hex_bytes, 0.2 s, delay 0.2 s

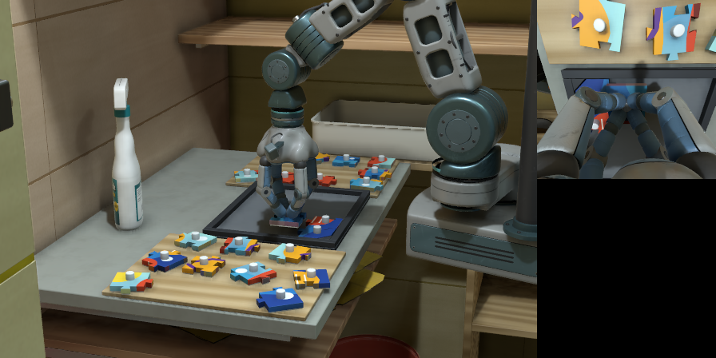R 28 551 1569, 0 100 0, -46 0 89, 9, tips 0 -14 157, 15 0 157, 0 14 157, -13 0 157. Base. Camera 614, 0 30 95, 100 2 0

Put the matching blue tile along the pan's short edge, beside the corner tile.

7F480C87C800800800FFF800800800800800800800800800800800800800800800
